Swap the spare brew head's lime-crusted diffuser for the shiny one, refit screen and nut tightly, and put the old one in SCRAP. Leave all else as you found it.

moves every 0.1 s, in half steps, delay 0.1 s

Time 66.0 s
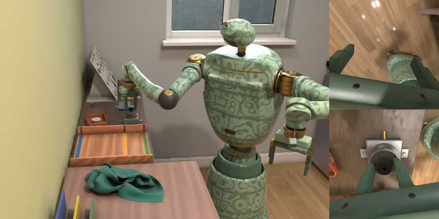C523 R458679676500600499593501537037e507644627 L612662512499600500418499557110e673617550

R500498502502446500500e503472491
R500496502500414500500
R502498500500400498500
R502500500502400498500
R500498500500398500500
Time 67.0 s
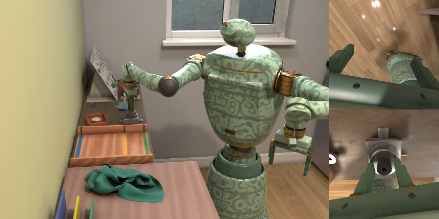C523 R458679676500600500458501591037e507627623 L612662512499600500418499557110e673617550

R502498502500398500500e500458500
R502500502500398500500
R500500500500398500500
R500500500500398498500e497458505
R500498500500398498500
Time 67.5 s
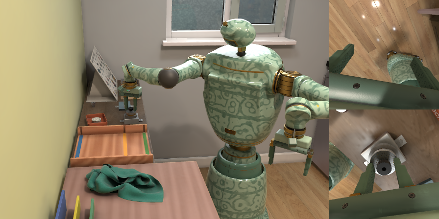C523 R458679676500600500402500518037e507617623 L612662512499600500418499557110e673617550

R500498502500398500500
R502500502502398500500
R502500502502398500500e499458508
R500498502500400500500
R500498502500398500500
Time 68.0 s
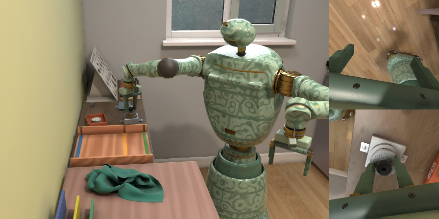C523 R458679676500600500429500430037e506605625 L612662512499600500418499557110e673617550

R500498502500398498500
R500498500500396498500
R500500500500398500500e495452521
R502500502500398500500
R502498502500400500500
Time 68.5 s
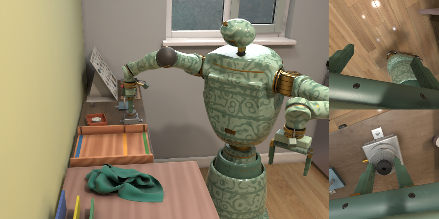C523 R458679676500600500516500401037e505594629 L612662512499600500418499557110e673617550

R500498500500410498500
R500498500500444498500
hold
hold
hold
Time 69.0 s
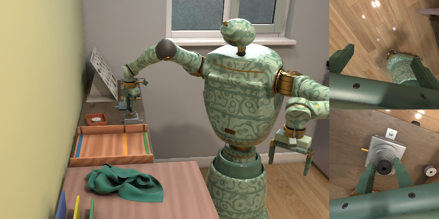C523 R458678676500600500563500423037e504587634 L612662512499600500418499557110e673617550

R500500500500510502463
R500500502500524502500
R500500502500554500500
R500500502500584500500
R500500500500598500500
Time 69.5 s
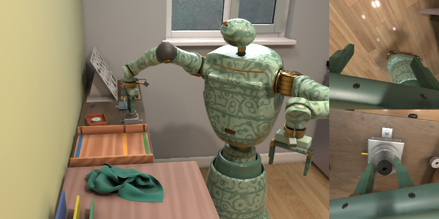C523 R458678676500600500538500408029e504590632 L612662512499600500418499557110e673617550

R500500502500604502500
R500500502500604502500e507538481
R500500502500604502500
R500498502500600502500
R500498502500602502500
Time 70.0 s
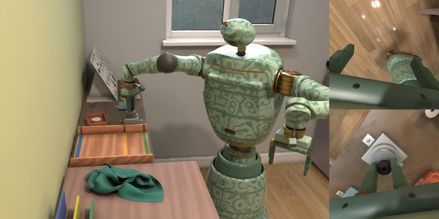C523 R458679676500600499447500415025e505600627 L612662512499600500418499557110e673617550

R500498502502604502500
R500498502502604502500
R500498502502602502500e505538491
R500498502502600502500
R500498502502604502500
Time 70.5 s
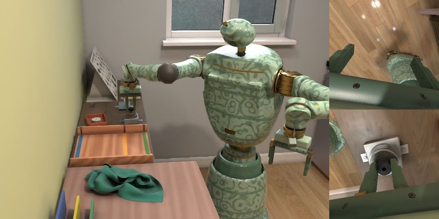C523 R458679676500600499400500495025e506611624 L612662512499600500418500557110e673617550

R500498502502602502500
R500498502502602502500e505540495
R500498502502602502500
R500498502502602502500
R500498502502604502500
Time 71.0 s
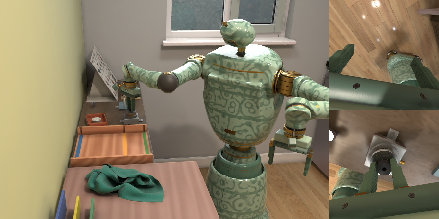C523 R458679676500600499438501579025e507622623 L612662512499600500418500557110e673617550

R500498502502604502500e504540501
R500498502502602502500
R500498502502604502500
R500498502502604502500
R500498502502602500500
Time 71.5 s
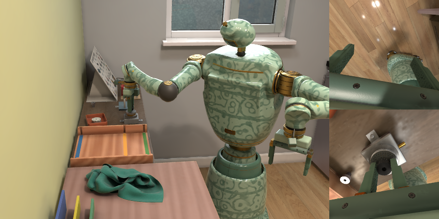C523 R458679676500600499529501596025e507633624 L612662512499600500418500557110e673617550

R500498502502602500500e504538510
R500498502502598500500
R500498502502590500500
R500498502502554500500
hold
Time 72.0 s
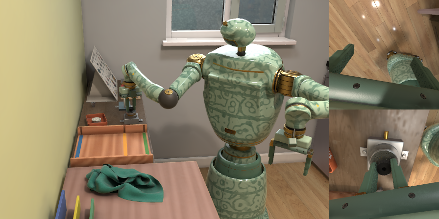C523 R458679676500600499592501539025e507643627 L612662512499600500418499557110e673617550

hold
hold
R500498500502490500512
R500498500502476500500
R500498502502446500500
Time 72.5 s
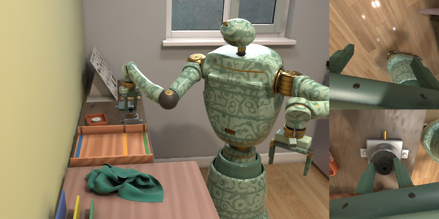C523 R458679676499600499591501541037e507644627 L612662512499600500418499557110e673617550

R502500502502416498500e500464488
R502500502502400498500
R500498500500396500500
R500498500500398500500
R500498502502398500500e501456492
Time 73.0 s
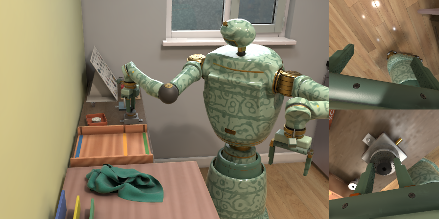C523 R458679676500600499533501594037e507636625 L612662512499600500418499557110e673617550

R500500500502396500500
R500498500500398498500
R502498502500398498500
R502500502500398500500
R500500500500396500500e500458498
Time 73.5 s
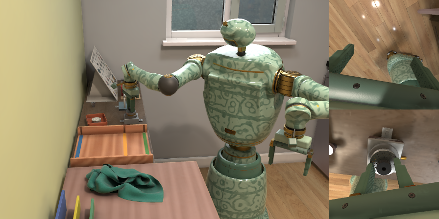C523 R458679676500600500442500581037e507625623 L612662512499600500418499557110e673617550

R500498500502398500500
R500498502502398498500
R502498502500398498500
R500498502500398500500e497456507
R500500502500396500500
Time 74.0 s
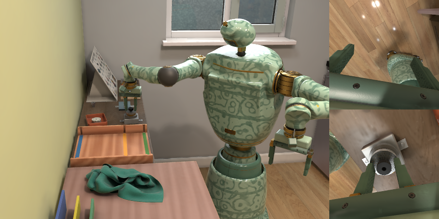C523 R458679676500600500400500499037e506614623 L612662512499600500418499557110e673617550

R502500502500398500500
R500498500500398500500
R500498500500398500500e498456511
R500498502500398500500
R502498502500398498500
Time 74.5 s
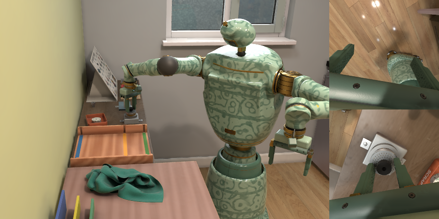C523 R458679676500600500443499418037e506603626 L612662512499600500418499557110e673617550

R502498502502398500500
R500500502500398500500e495458519
R500500500500398498500
R500498500500402500500
R500498500500410500500
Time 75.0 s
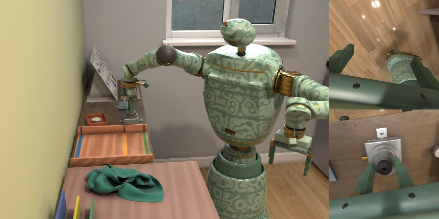C523 R458679676500600500534500406037e504592631 L612662512499600500418499557110e673617550

R500498500500444500500
hold
R502500502500498500500
hold
R500500502500502500463
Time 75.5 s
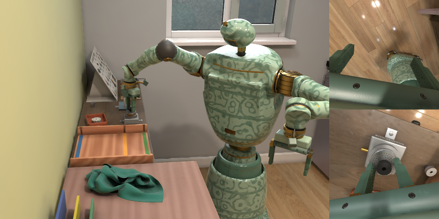C523 R458679676500600500563500422037e504588633 L612662512499600500418499557110e673617550

R500500502500510500500
R500500500500522500500
R500500500500554500500e501516492
R500500500500584500500
R500500502500600500500
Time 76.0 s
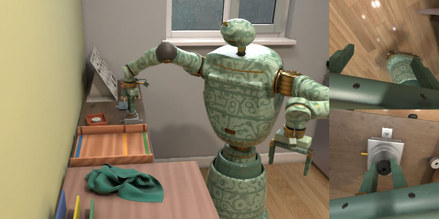C523 R458679676500600500539500408024e504590632 L612662512499600500418499557110e673617550

R500500502500604502500
R500500502500602502500
R500500502500602502500
R500498502500602502500
R500498502500602502500e508538485
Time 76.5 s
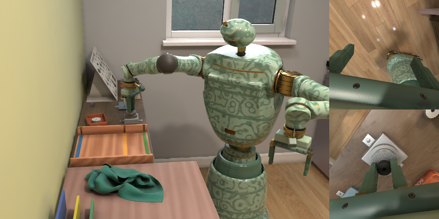C523 R458679676501600500447500415024e505601627 L612662512499600500418499557110e673617550

R500498502500602502500
R498498502501604504500
R498498502503602504500e505542491
R500498502503602504500
R500498502503602504500
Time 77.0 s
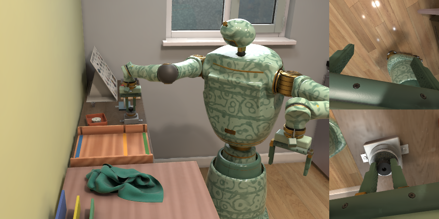C523 R458679676501600499400501495024e506611624 L612662512499600500418499557110e673617550

R500498502503604504500
R500498502502602502500e504538497
R500498502502602502500
R500498502502604502500
R500498502502604502500
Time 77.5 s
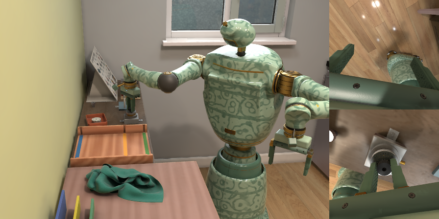C523 R458679676501600499438502579024e506622623 L612662512499600500418500557110e673617550

R502498502504602501500e506540501
R502498502504600501500
R502498502504604501500
R502498502504602501500
R502498502504602499500
